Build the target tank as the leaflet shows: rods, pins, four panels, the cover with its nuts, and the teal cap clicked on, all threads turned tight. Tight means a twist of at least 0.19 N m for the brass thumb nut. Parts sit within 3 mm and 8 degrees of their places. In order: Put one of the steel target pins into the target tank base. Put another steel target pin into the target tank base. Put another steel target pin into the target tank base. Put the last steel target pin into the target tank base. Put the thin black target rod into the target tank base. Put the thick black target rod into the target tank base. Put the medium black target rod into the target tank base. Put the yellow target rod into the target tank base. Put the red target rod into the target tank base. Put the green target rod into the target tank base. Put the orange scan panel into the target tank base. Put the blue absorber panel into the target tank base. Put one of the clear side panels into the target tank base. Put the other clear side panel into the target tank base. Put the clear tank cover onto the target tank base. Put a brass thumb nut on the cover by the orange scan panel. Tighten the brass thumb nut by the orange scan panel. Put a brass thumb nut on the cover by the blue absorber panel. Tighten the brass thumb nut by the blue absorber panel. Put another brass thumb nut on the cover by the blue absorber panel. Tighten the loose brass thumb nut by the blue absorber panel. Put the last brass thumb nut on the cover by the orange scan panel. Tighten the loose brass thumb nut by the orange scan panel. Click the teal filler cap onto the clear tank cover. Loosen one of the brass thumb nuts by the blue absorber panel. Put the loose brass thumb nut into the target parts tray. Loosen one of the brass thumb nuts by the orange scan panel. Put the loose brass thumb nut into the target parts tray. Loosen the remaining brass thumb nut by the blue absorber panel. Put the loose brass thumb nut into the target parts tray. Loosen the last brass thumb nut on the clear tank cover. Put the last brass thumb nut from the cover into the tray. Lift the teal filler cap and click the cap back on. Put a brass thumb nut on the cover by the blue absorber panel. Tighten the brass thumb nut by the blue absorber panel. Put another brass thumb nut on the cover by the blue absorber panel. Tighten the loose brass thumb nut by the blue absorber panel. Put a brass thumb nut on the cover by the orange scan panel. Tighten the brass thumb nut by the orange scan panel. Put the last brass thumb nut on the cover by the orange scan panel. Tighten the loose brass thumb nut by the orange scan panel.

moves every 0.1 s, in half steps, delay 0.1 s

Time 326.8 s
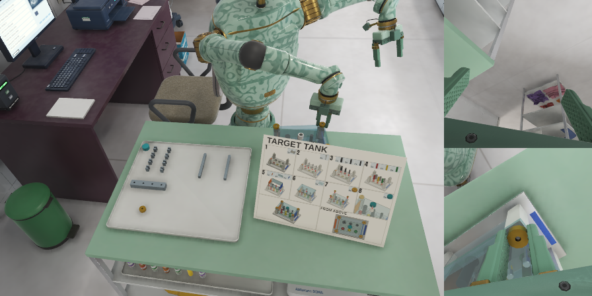C547 R577741495497600497589501455022e513654493 L651710550519592466587500549110e651675640

hold
hold
R500498500500500500514
hold
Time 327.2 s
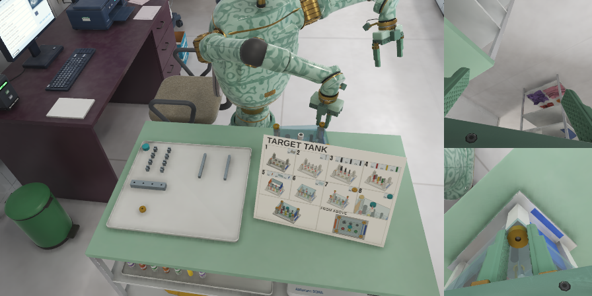C547 R577741495497600498582501442022e514653494 L651710550519592466587500549110e651675640

hold
hold
R500500500500492500500
R500500500500454500500e494508493
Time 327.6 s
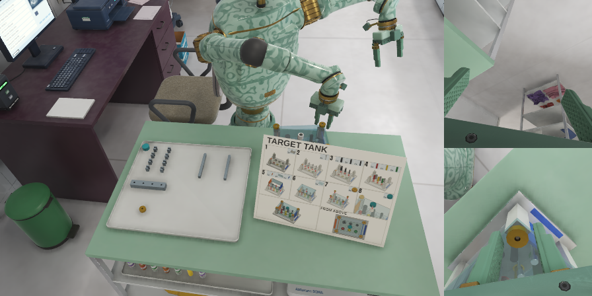C547 R577740494497600498582501442036e514653494 L651710550519592466587500549110e651675640

R500500500500412500500
R499500502500392500500
R498500499498388499500
R500500500498388499500
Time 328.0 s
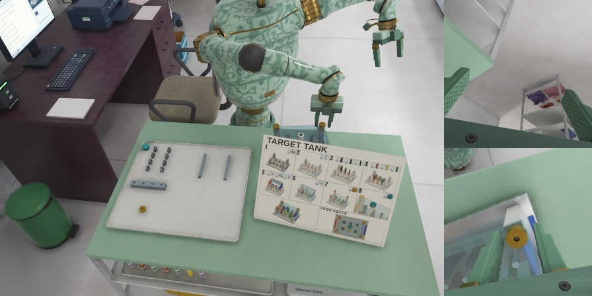C547 R577741495498600497600502493036e512657491 L651710550519592466587500549110e651675640

R500500500500388500500
R499500502499390502500
R499500502499390502500
R499498502500390500500
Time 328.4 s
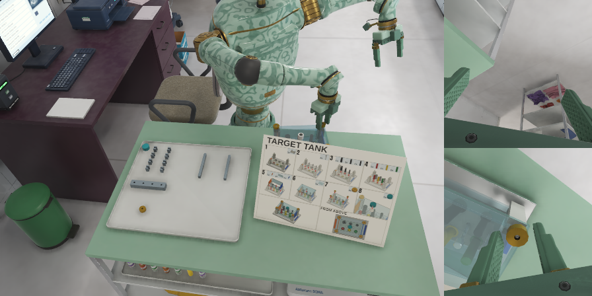C547 R578741495500600497572502569036e509666486 L651710550519592466587500549110e651675640

R500498500500390500500e489530491
R500500500500390500500
R499500502500390500500
R499500502500388500500
